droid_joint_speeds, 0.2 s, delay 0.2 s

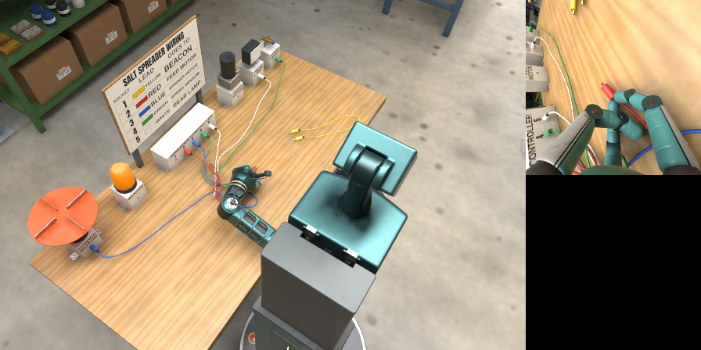R joints -91 15 94 -81 -77 -111, 278 443 16, 69 20 -69, -66 -19 -72, 17, tips 0 30 107, 9 5 151, -9 5 151. Torso joints 575. Base. Camera -439 -97 1320, 47 32 -83, 57 -82 0

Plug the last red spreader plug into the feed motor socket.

[0.00, 0.11, 0.37, 0.10, -0.08, -0.48, 0.99, 0.000, 0.000, 0.000, 0.000, 0.000, 0.000, 0.000, 0.000, 0.000, 0.000, 0.000, 0.000, 0.00]
